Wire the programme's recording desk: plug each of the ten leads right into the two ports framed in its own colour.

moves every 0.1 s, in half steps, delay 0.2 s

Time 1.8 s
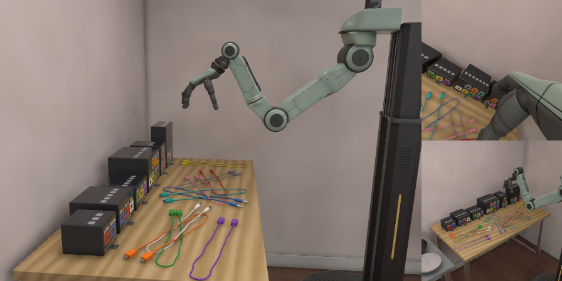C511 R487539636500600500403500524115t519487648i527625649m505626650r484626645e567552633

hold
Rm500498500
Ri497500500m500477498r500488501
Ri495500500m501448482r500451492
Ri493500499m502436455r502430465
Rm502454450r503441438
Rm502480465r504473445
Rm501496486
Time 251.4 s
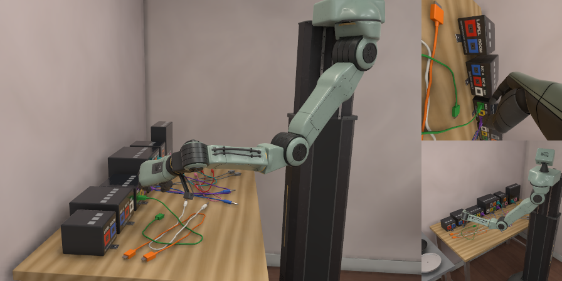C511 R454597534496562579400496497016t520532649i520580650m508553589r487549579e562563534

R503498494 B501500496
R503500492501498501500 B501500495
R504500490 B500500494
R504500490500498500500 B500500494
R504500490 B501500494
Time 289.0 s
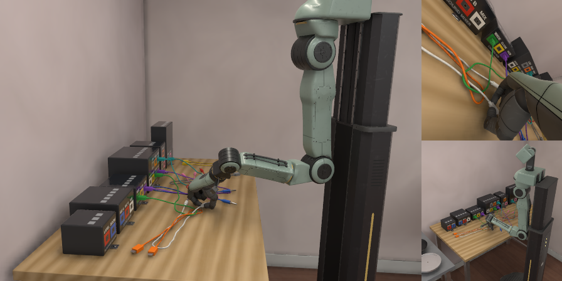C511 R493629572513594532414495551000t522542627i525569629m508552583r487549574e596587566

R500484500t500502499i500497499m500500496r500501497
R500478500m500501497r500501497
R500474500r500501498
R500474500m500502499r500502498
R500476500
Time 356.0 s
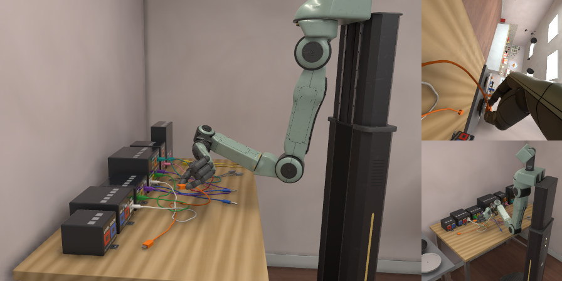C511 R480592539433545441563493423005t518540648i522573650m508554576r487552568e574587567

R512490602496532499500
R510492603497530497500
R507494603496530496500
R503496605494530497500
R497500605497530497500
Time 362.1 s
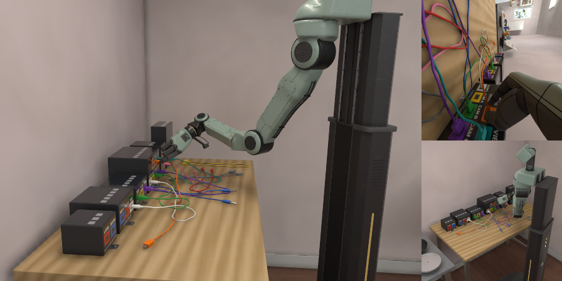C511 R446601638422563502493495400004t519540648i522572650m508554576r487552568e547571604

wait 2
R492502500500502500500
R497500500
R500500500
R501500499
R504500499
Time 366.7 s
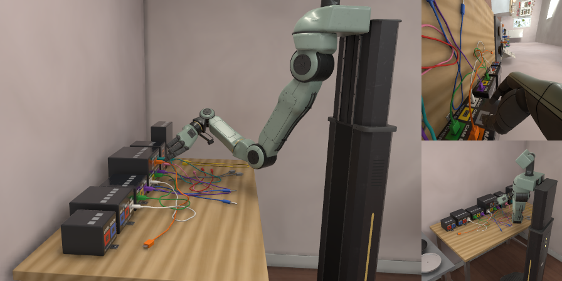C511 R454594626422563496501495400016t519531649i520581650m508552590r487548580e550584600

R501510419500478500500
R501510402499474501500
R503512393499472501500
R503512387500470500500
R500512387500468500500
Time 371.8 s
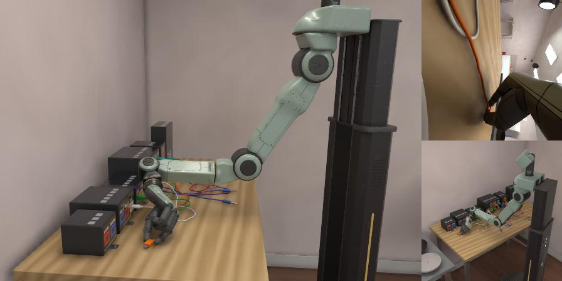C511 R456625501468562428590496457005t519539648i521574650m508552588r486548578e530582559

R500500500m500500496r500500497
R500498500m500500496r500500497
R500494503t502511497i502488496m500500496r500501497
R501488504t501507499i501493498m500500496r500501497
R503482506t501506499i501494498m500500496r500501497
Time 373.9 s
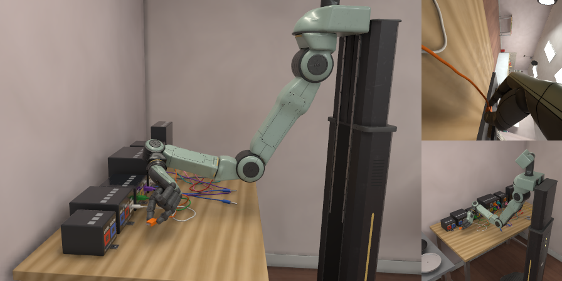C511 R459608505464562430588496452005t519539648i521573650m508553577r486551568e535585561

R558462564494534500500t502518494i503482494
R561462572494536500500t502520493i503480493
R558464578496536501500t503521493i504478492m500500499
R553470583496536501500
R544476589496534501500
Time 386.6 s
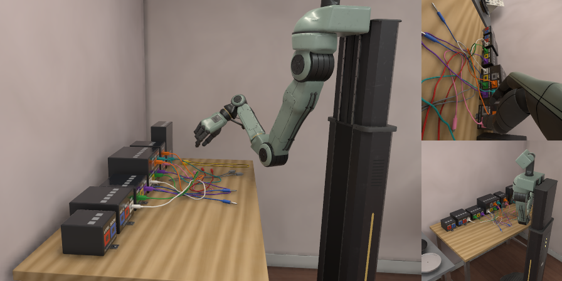C511 R491588663458585531429491430016t519532649i520581650m508552590r487548580e565588603

R525518435460552483500
R522520435459552487500
R522522432459552490500
R518526431458550494500
R513532431456550496500
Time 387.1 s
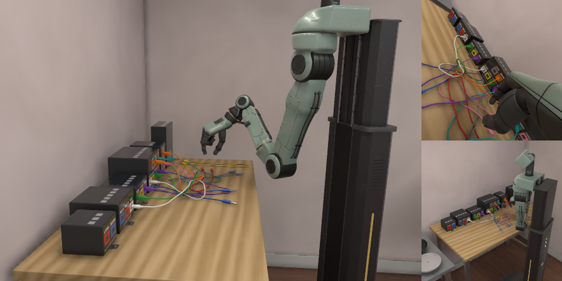C511 R500593646484598514404488474016t519532649i520581650m508552590r487548580e569593591

R506538432456548496500
R494546435456542496500
R487550442462536496500
R484554456469528497500
R483552472479518499500
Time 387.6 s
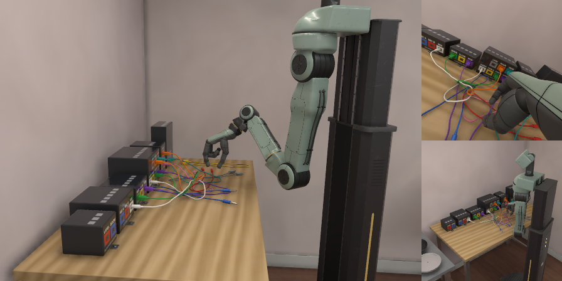C511 R502604623488596476404495527016t519532649i520581650m508552590r487548580e579597570

R484542487
R489528497499502501500
R496514501
hold
hold
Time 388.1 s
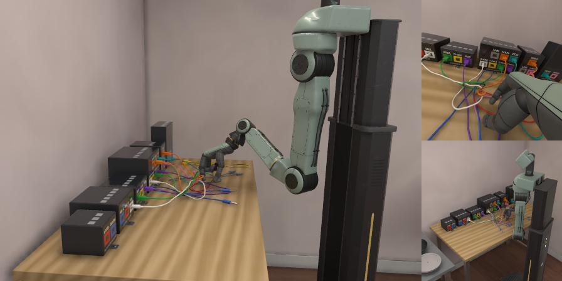C511 R498615618486593465408500539016t519532649i520581650m508552590r487548580e582598566

R496504499t500501500i500499500
R493512499t500504500i500496500
R490518499t500505500i500495500
R487520499i500495500
R489522500t500504500i501496500
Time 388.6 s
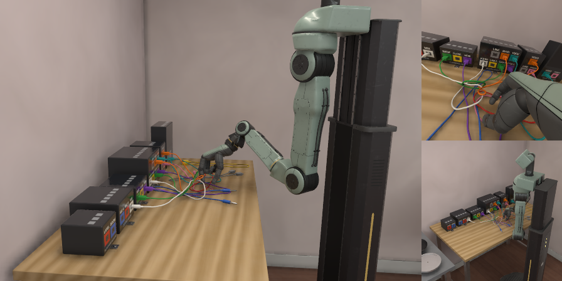C511 R497617617485593466408500539013t520534649i521579650m508552590r487548580e582598565

R492522500t500504499i501495499m500500499
R494518500500500500500t502517495i503483494m500500497r500500497
R499516499t500501500i500499500m500501500r500500501
R500512500t501508498i501493498m500500499r500500499
R500508500t499492503i498509503m500500502r500500502
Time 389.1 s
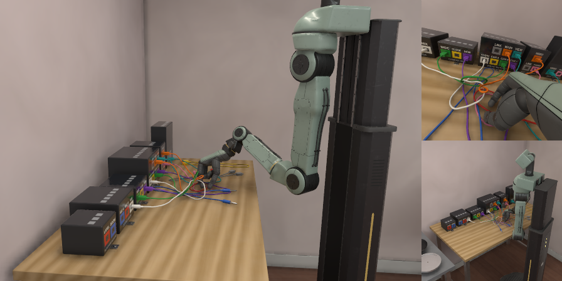C511 R495622617486593465408500539000t520542647i522569648m508552588r487548579e582598565

R500504500i499506502
Rr500500501
Rt498493502
Rt498493501
Rt499498501i500499500
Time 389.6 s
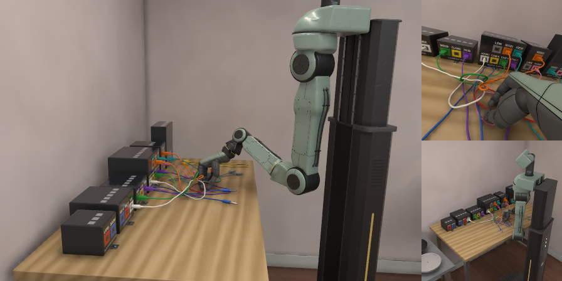C511 R495624618485593466408500539000t521543648i521572650m508552590r487548580e583598564

Rt499503501i501495500
R501502499i500495500
Rt499504500i500495500
Rt499506499i500495500
Rt499506499i501494500
Rt499504499i501497499
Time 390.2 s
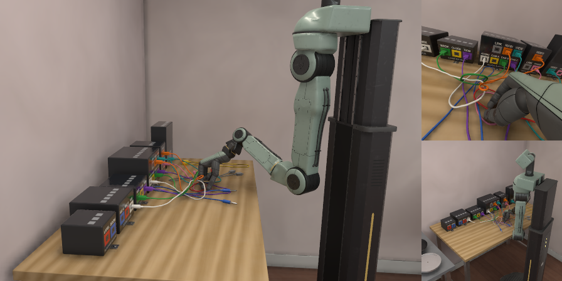C511 R495624617485593466408500539000t521544649i522568651m508552590r487548580e583598564

Rt500510497i502490497m500500497r500500497
Rt500516495i502484494m500499496r500500496
R500500500t500520494i502484494
R500498500i503485494m500500496r500500496
R501492499t501521493m500500496
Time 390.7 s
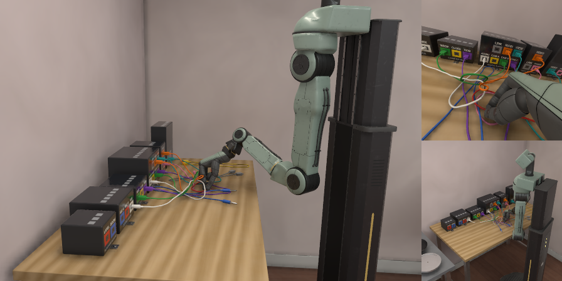C511 R495624617485593466408500539000t520546649i523560650m508552587r487548577e583598564

R503488500t502522493m500500496r500500497
R506486500t501517495i500490496m500500496r500501497
R506484500t501514496i500489496m500500496r500501497
R504490499t501514495i501487495m500500496r500501497
Rt502516495i503485495m500501497r500501497
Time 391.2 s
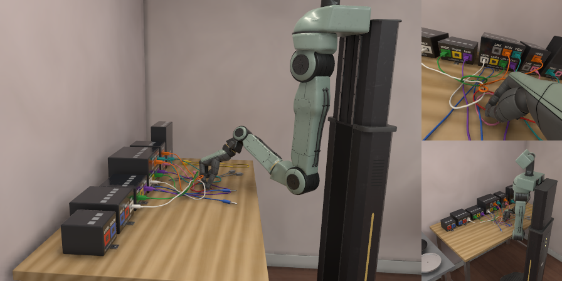C511 R495621617485593466408500539000t520550649i524562651m508552581r487549573e582598565

Rt501505498i501494498m500502499r500501499
Rt501507498i500493498m500501503r500500502
Rt501506498i500494498m500500505r500499504
Ri501493498m500500502r500500502
Rt501503498i501497499m500500502r500500501
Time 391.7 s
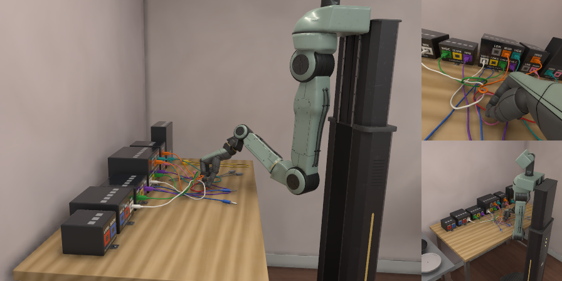C511 R496620617485593466408500539000t519549649i522563651m508553580r487550571e582598565

Rm500499503r500500502
Rt500501499i499500500m500499505r500499504
Rt500503499i499501500m500500505r500499505
Rt500505499i500500499m500500504
Rt501507498i501496499m500500501r500500501
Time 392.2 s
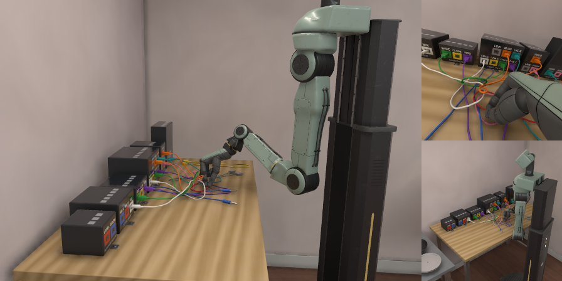C511 R496620617485593466408500539000t519547649i522563651m508552586r487549576e582598565

R507484501t501503499i501498500
R518460504t500493500i499506501m500500501r500500501
R528446508t501484500i498517501m500500502r500500502
R534444514t500484500i497518500m500500503r500500503
R533448515499498499500
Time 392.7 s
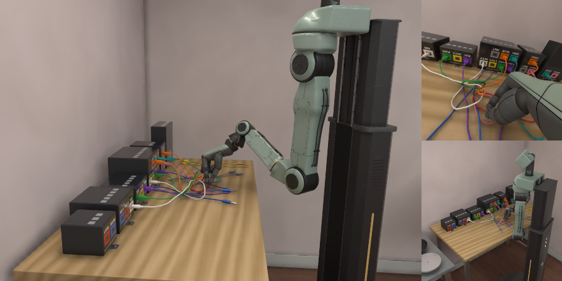C511 R500613618485593466408499539000t519542649i522569652m508552588r487549578e582598566

R525456514t500495500
R517474508i500502499
R507490504
hold
R500500500
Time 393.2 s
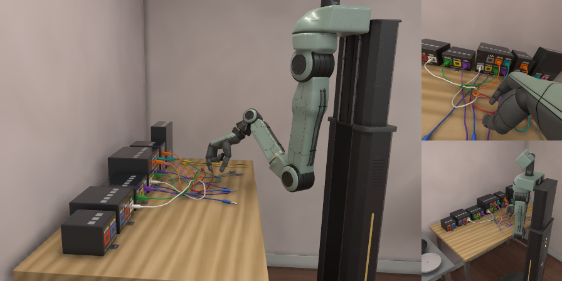C511 R506603621485593465408500538017t519531649i520581650m508552590r487549580e580597570

hold
Rt500499500i499503501
Rt500489502i499515503
Rt500473502i499530501
Rt500463499i500537497
Rt500468497i500528496
hold
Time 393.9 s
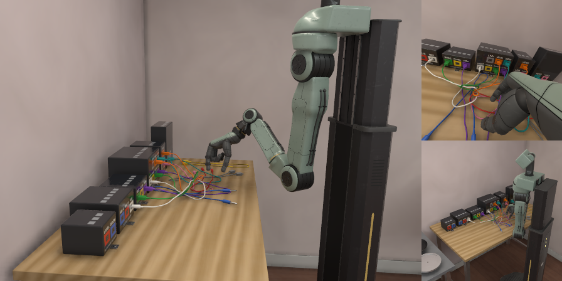C511 R506603621486593465408500538047t519513651i519604652m508552590r487549580e579597571

hold
hold
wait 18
Rt500504501i500499500
Rt500508501i500496501
R499500499t500510501i500493501
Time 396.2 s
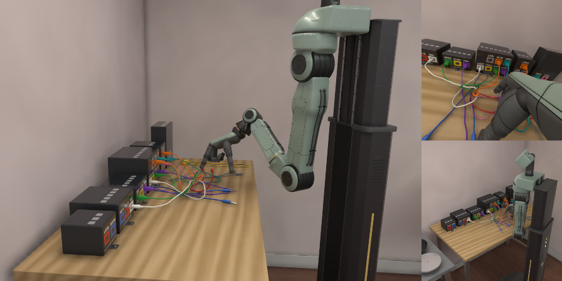C511 R506603621486593465408500538082t519488648i519624649m508552590r487549580e579597571

Rt500511500i500493500
Rt500510500i500494499
Rt500511500
Rt500509499i500496499
Rt501510493i500493499
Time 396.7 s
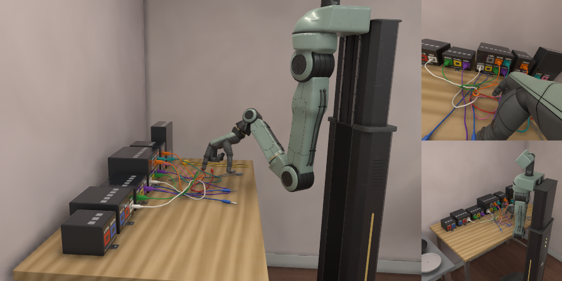C511 R505603621486593465408500538059t519503649i520610651m508552590r487549580e579597571

Rt501511486i500491496
Rt502509484i500490490
Rt501506487i501490485
Rt501506493i502491485
Rt501508497i502491491
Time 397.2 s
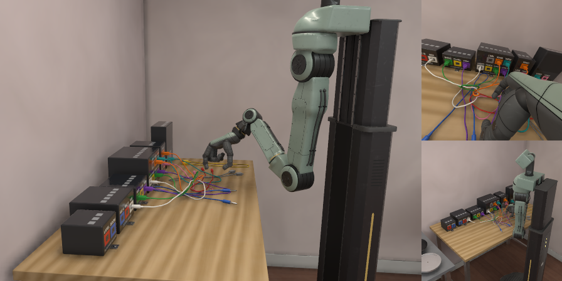C511 R505603621486593465408500538037t521520636i520598646m508552590r487549580e579597570

Rt501510499i502491496
Ri501490499
Ri501490500
Rt500502500i501495500
Rt500505500i501496500
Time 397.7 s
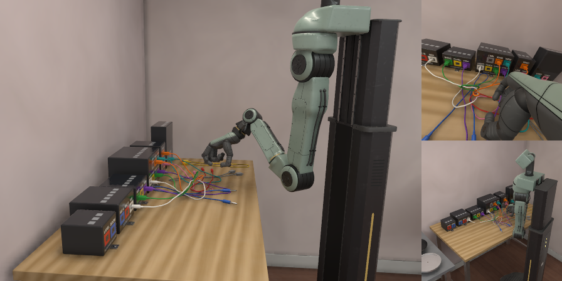C511 R505603621486593465408500538016t522532629i523581631m508552590r487549580e579597570

Rt500497499i500498499
Rt500497500i500499500
Rt500500499i500499500
Rt500504500
Rt500505500
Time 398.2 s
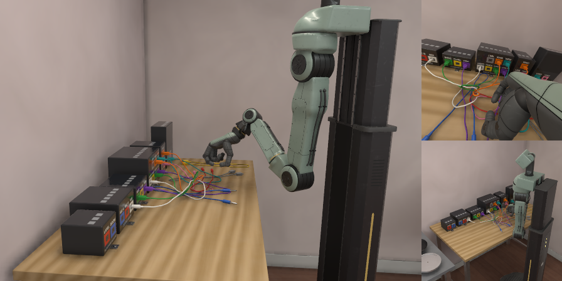C511 R505603621486593465408500538013t522532629i524576631m508552590r487549580e579597570

Rt500501500i500498500
Rt500503498i501495498m500500497r500500498
Rt500501500i499500500m499500500r500499500
Ri500502500
R500502500t500501501m500500501r500500501
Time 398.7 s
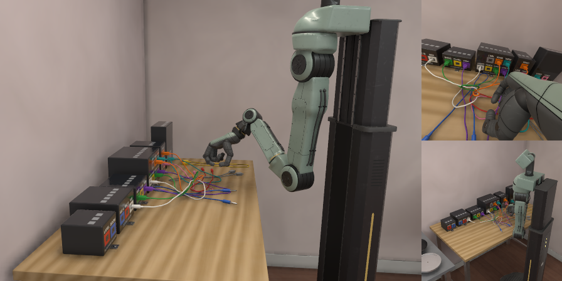C511 R505603621486593465408500538006t522537628i524572630m508552588r487549579e579597570

R499504499
R499504499
R497504500
R496504499501500499500
R496506499
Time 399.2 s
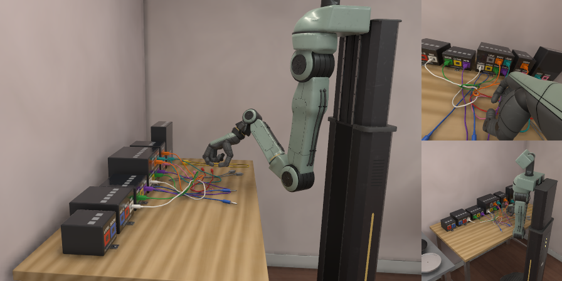C511 R505604621486593465408500538007t523538629i524575630m508552589r487548580e580597570

R496506499
R496508499
R494508497
R494508497
R494510497503500500500
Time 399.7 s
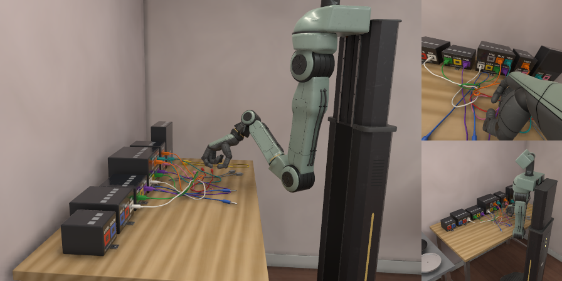C511 R504606621487593466407501538007t523538629i524575630m508552589r487548580e580597570

R494512497
R496512496
R494512497
R492512497
R493512496503498500500
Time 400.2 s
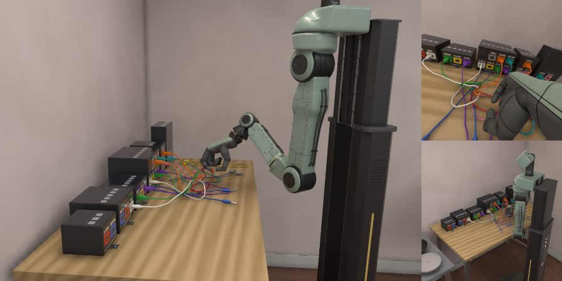C511 R503609620487593467407500538007t523538629i524575630m508552589r487548580e581598568

R493514496
R492514497501500499500
R492514497
R490516496503500500500
R492516494
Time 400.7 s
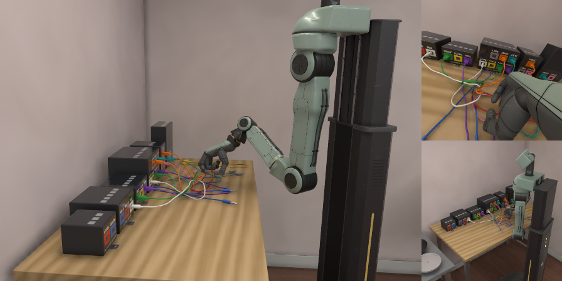C511 R500613619488594468407500537007t523538629i524575630m508552589r487548580e581598567

R492516494
R490518496501500499500
R490518496
R490520493
R491522492501500501500
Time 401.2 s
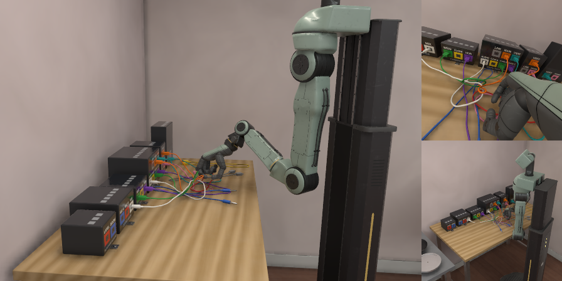C511 R498617618488594469407500537007t523538629i524575630m508552589r487548580e582598565

R494524494
R496522499
R497520500
R497518500
R497516500
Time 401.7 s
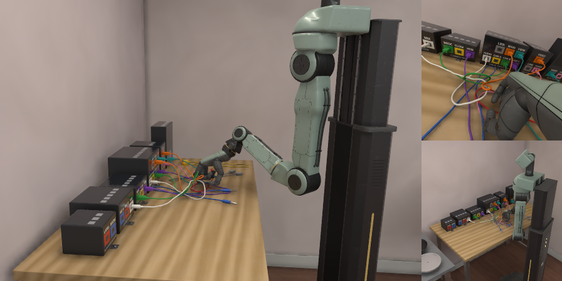C511 R496624616488595470407500537007t523538629i524575630m508552589r487548580e584598563

R499514501
R500512500
R499510499
R497508500
R499506501
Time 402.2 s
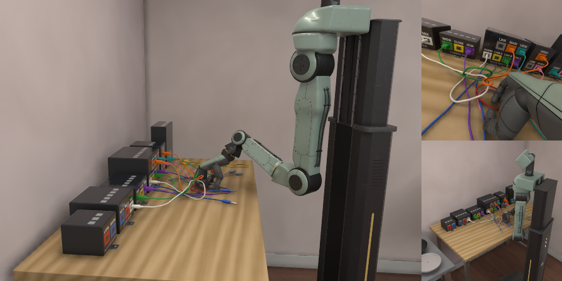C511 R495628617488595470407500537007t523538629i524575630m508552589r487548580e584598563

R500504500
hold
Rt499500500
hold
hold
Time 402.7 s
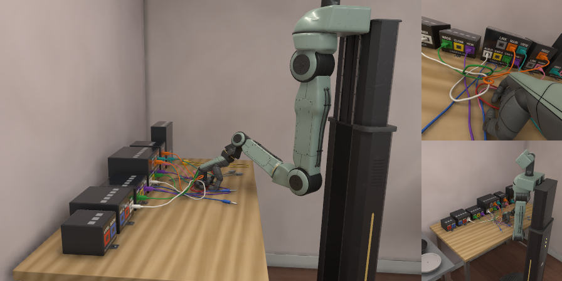C511 R495629617488595470407500537007t523538629i524575630m508552589r487548580e584598562

hold
hold
hold
hold
Rt499500501
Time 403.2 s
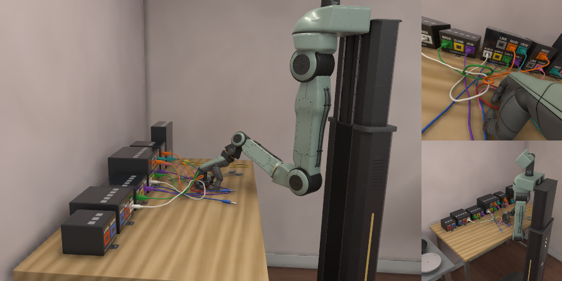C511 R495629617488595470407500537007t523538628i524575630m508552589r487548580e584598562

hold
hold
hold
hold
Rt498500500
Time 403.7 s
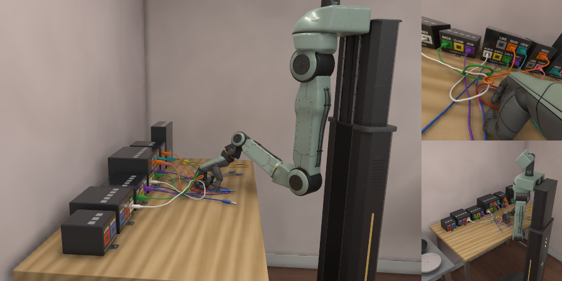C511 R495629617488595470407500537007t523538629i524575630m508552589r487548580e584598562

hold
hold
Rt499501500i500499500
Rt500504500i500496500
Ri500495500
Rt500504500i500495500
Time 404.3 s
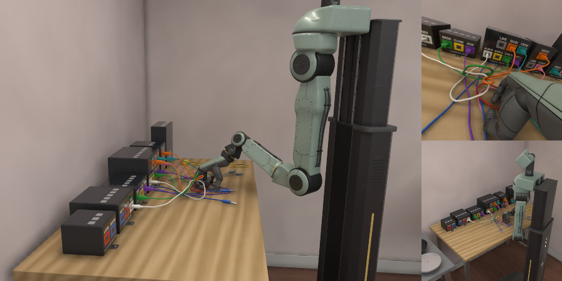C511 R495629616488595470407500537006t522538629i524575630m508552589r487548580e584598562

Rt500503500i501495500
Rt500503500i501495500
Rt500504500i501495500
Rt499504500i500495500
Rt499505500i500495500
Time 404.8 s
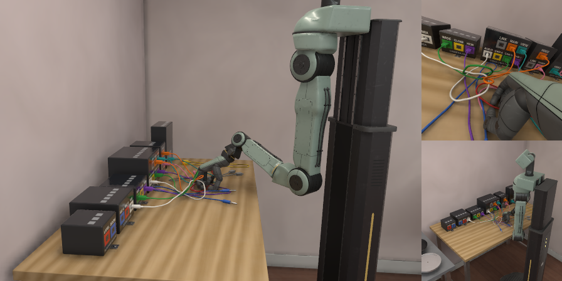C511 R495629617488595470407500537000t523541629i525567631m508552589r487548580e584598562

Rt499500499i500495499
Rt499501499i500498499
Rt500504498i501497498r500500499
Rt500507497i501496497m500500497r500500496
Rt500508497i501494497m500500496
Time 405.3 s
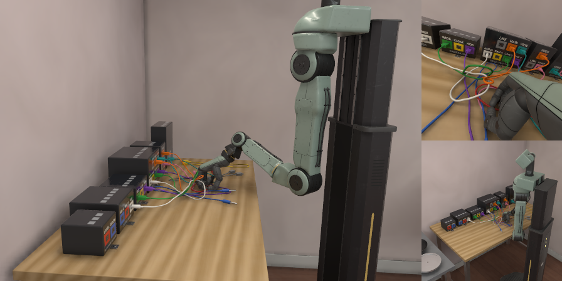C511 R495629617488595470407500537000t523542629i525562631m508552589r487548580e584598562

Rr500500496
Rm500500496r500500497
Rm500500496r500500497
Rt500508497m500500496r500500497
R499498499m500500496r500501497
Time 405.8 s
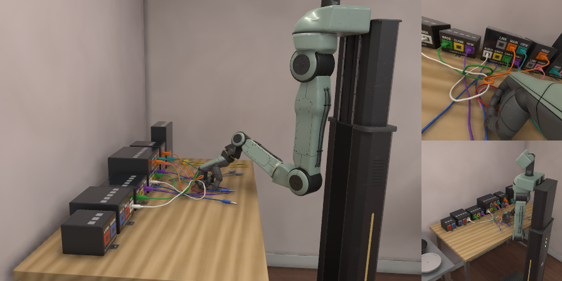C511 R495629617488595470407500537000t523544629i525561630m508552585r487549575e584598562

R500492500m500500496r500501497
R500488500m500500496r500501497
R504486499i501494497m500501497r500501497
R507484499m500501498
R506490500r500501498
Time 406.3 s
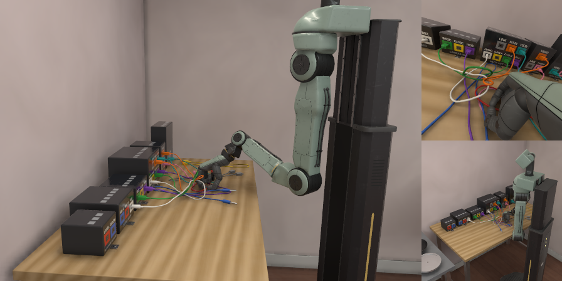C511 R495627617488595470407500537000t523544629i525562630m508552578r487550570e584598563

Rm500501499r500502499
hold
R500500500
hold
R510496496500498500500
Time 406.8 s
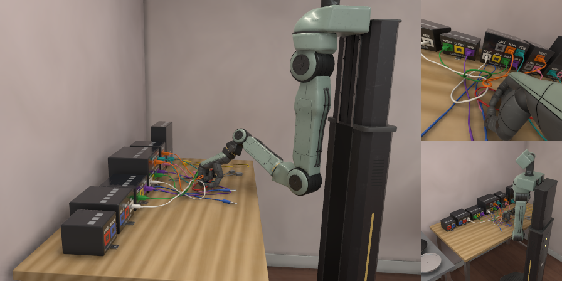C511 R496625616488595470407500537000t523544629i525562631m508554576r486552567e584598563

R520494491499496501500
R528490486497496503500
R534488480496496504500
R535488473493494507500
R535488465492494509500
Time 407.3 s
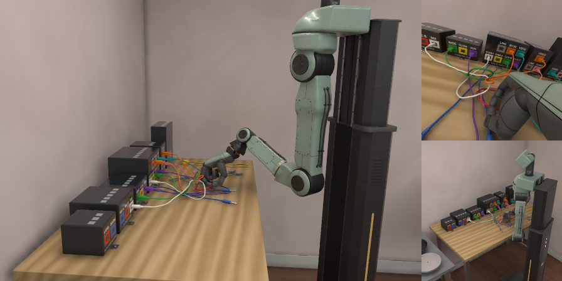C511 R501623614487594468406499535000t523544629i525562631m508554576r486552567e586598560

R530490459493494510500
R525490455493492510500
R518492453490488510500
R513492453487486510500
R506494452486484511500
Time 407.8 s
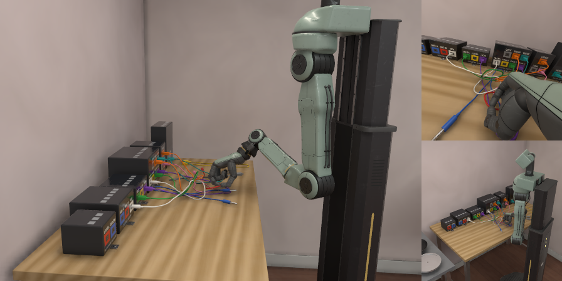C511 R509620603481590461404492529000t523544629i525562631m508554576r486552567e591597550

R501494450486482511500
R498494451486480509500
R498496451484478507500
R494496452483478509500
R491496452483478509500
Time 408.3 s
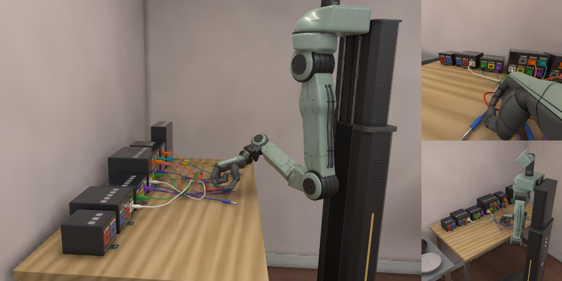C511 R510618589481583447402486513000t523544629i525562631m508554576r486552567e593596546

R491496458486480506500
R493498465489482503500
R494498472492486503500
R496498479493490501500
R497498489
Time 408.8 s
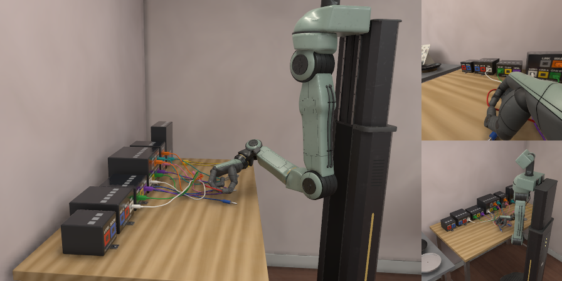C511 R508617576488574434402481497000t523545629i525562631m508554576r486552567e593596549

R499500496
hold
hold
R497498489499496501500
R494498477496492501500
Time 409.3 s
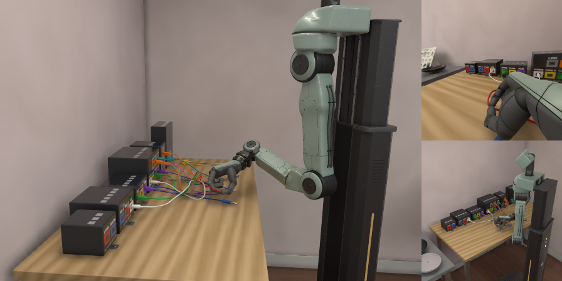C511 R508617574490572432402481494000t523545629i525562631m508554576r486552567e593597550

R491498466494488500500
R490496459496484499500
R487496453494482497500
R487496451496482496500
R489496449500484494500
